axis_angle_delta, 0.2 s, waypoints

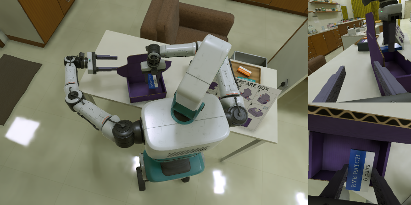R 425 47 129, -1 -1 -100, 0 -100 1, 55. L 561 246 161, 1 -98 -21, -100 -1 0, 70. Base. Camera -212 207 1165, 42 -12 -90, -18 -98 5

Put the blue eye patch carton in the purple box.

right position: 0.6 5.5 -1.6; rotation: 0.71 -0.40 0.58 0.9; gripper: 5.3
left position: 0.0 0.0 0.0
base: 0.0 0.0 0.0
